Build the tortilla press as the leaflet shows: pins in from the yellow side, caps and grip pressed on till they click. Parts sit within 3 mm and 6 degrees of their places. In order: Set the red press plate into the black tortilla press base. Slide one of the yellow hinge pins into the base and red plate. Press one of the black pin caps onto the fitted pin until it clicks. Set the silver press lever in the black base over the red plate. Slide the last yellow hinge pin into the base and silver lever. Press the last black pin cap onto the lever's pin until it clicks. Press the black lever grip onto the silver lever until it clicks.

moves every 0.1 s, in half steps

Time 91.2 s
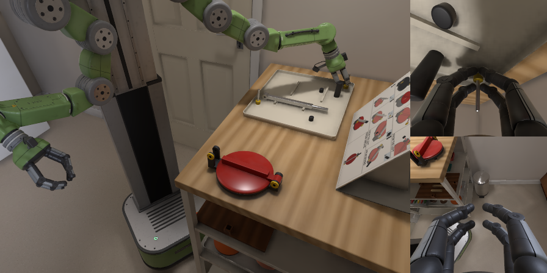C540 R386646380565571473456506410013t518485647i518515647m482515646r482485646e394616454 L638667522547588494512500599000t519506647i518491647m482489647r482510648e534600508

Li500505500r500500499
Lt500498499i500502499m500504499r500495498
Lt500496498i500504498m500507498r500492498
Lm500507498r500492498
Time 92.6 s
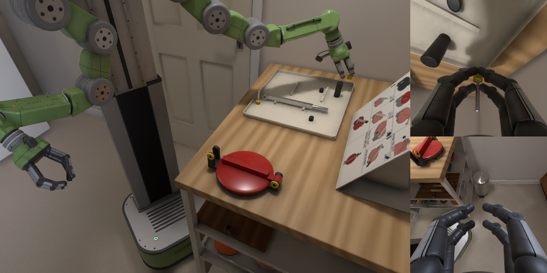C540 R386646380565571473456506410013t518485647i518515647m482515646r482485646e394616454 L639654522547588494512500599000t519505647i518492646m482489647r482509647e534599508

L500492500
Lt500498498
hold
L494496498
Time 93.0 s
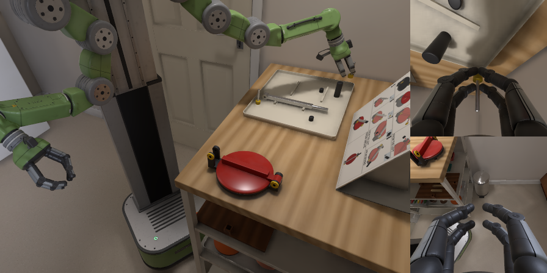C540 R386646380565571473456506410013t518485647i518515647m482515646r482485646e394616454 L640653522547588494512500599000t519505646i518492646m482489647r482509647e535598508

L485488485497498503500
L473478467493492506500t500497499
L458466444489486511500
L445460423487482516500
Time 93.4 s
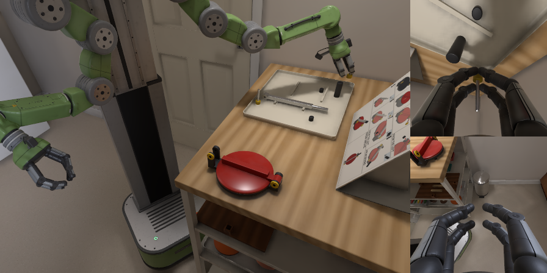C540 R386646380565571473456506410013t518485647i518515647m482515646r482485646e394616454 L634649514544590492506505600000t519505646i518492646m482489647r482509647e531602505

L436462413487480516500
L432470409487476516500
L431480406485474515500
L431486406486476514500
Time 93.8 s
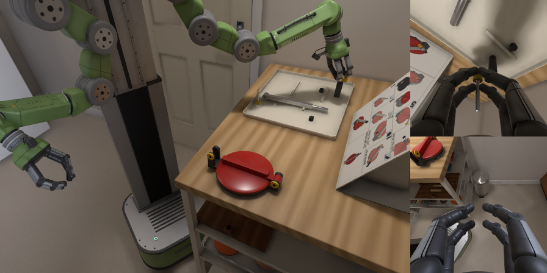C540 R386646380565571473456506410013t518485647i518515647m482515646r482485646e394616454 L620643494535593490488515598000t519505646i518492646m482489647r482509647e524606496

L429492406486476514500
L429496406486476514500
L429498404482476517500
L431498406480478518500
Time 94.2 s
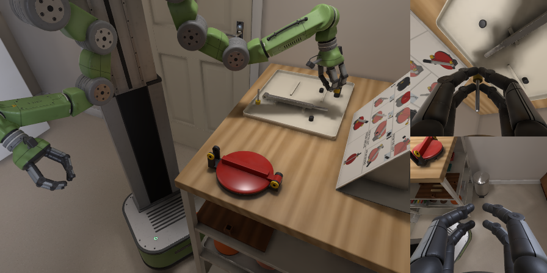C540 R386646380565571473456506410013t518485647i518515647m482515646r482485646e394616454 L605642474528595486468523592000t519505646i518492646m482489647r482509647e515610489

L429500406479478519500
L429500406478478521500i500503498
L431500406477480523500
L431500406479480526500t500498499
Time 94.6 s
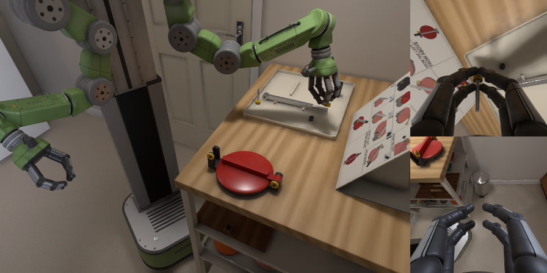C540 R386646380565571473456506410013t518485647i518515647m482515646r482485646e394616454 L589642453517595475450530581000t519505646i518492646m482489647r482509647e508610484

L429500406478480528500i500503499
L429500406478480528500
L431500406479480530500
L431500406479482535500
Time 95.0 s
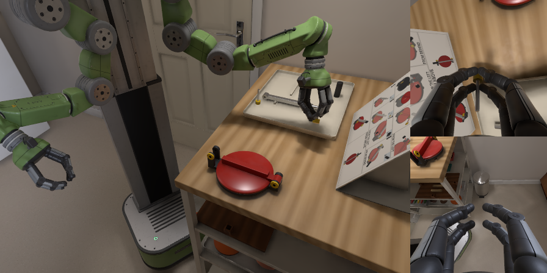C540 R386646380565571473456506410013t518485647i518515647m482515646r482485646e394616454 L574642432503593463432529567000t519505646i518492646m482489647r482509647e504608480

L429500406480484537500
L431500406480484537500
L432500407481484540500
L432502407482486543500
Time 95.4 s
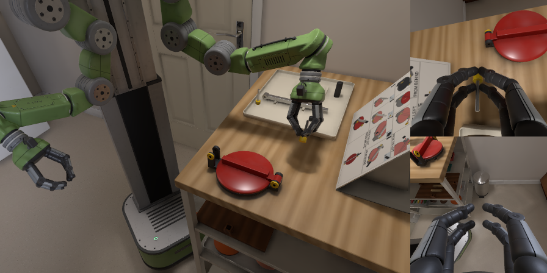C540 R386646380565571473456506410013t518485647i518515647m482515646r482485646e394616454 L559643410483585450418516555000t519505646i518492646m482489647r482509647e502606476

L431504406482488544500t500497499
L432508407483490547500i500504499
L432514407485490548500
L434522408486492548500
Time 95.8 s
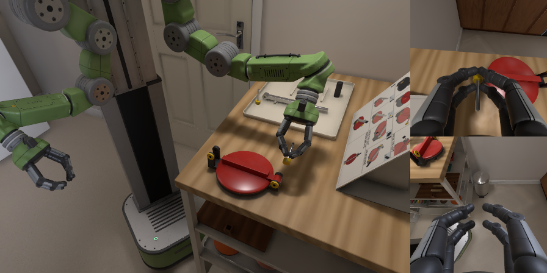C540 R386646380565571473456506410013t518485647i518515647m482515646r482485646e394616454 L543644389461569439412492547000t519505646i518492646m482489647r482509647e504605470

L435532410486494548500
L440540415489496547500
L450550432491498542500
L465556453493498532500
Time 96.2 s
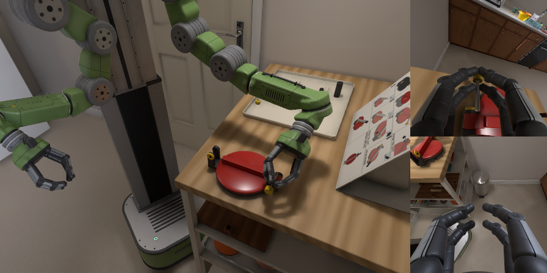C540 R386646380565571473456506410013t518485647i518515647m482515646r482485646e394616454 L530652371442547434419465547000t519505646i518492646m482488647r482509647e509605461

L484550481495498517500t500498499
L497538501497498507500
L501520507
Le496532505
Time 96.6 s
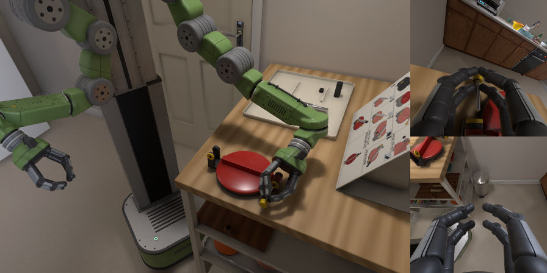C540 R386646380565571473456506410013t518485647i518515647m482515646r482485646e394616454 L528661369438540432422459547000t519505646i518492646m482488647r482509647e513605457

hold
L497500501
L499500502
L505500504496500500500
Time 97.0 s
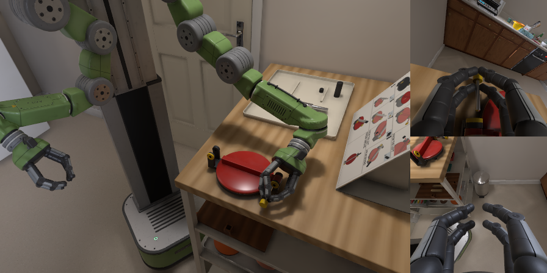C540 R386646380565571473456506410013t518485647i518515647m482515646r482485646e394616454 L528661369439541432422459547000t519505646i518492646m482488647r482509647e513605457

L510500508492498499500
L509498510492498499500
L507498514
L507498516
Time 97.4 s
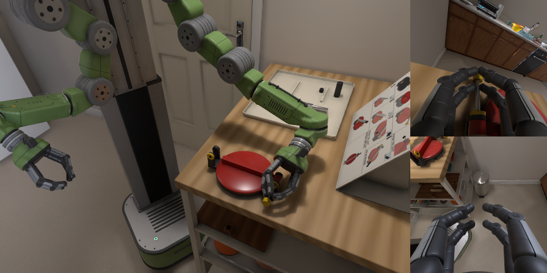C540 R386646380565571473456506410013t518485647i518515647m482515646r482485646e394616454 L531661371439537430421462548000t519505646i518492646m482488647r482509647e514605459

L505500515
L505498515
L507498516
L504498510
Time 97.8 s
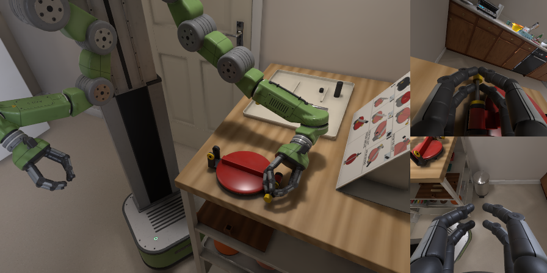C540 R386646380565571473456506410013t518485647i518515647m482515646r482485646e394616454 L532661374439537430421462548000t519505646i518492646m482488647r482509647e514606460

hold
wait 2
Lt500499499i500502499m500505498r500495498
Lt500504500i500497500m500501499r500500499
Lt500510500i500492500m500496499r500506499
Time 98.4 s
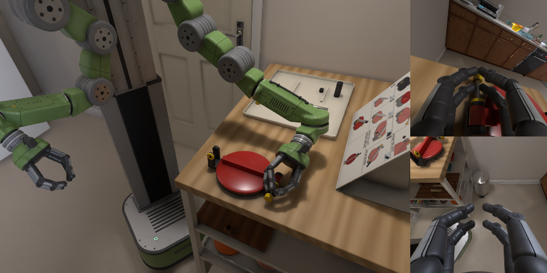C540 R386646380565571473456506410013t518485647i518515647m482515646r482485646e394616454 L532661374439537430421462548000t519506646i518492646m482488647r482509647e514606460

Lt500511501i500491501m500495500r500508500
Lm500495500r500508500
Lt500503500i500497500r500504500
Lm500499500
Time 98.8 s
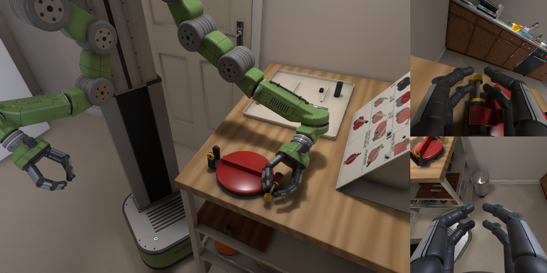C540 R386646380565571473456506410013t518485647i518515647m482515646r482485646e394616454 L532661374439537430421462548018t519517646i518483646m482483647r482517647e514606460

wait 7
L498498504
hold
hold
hold
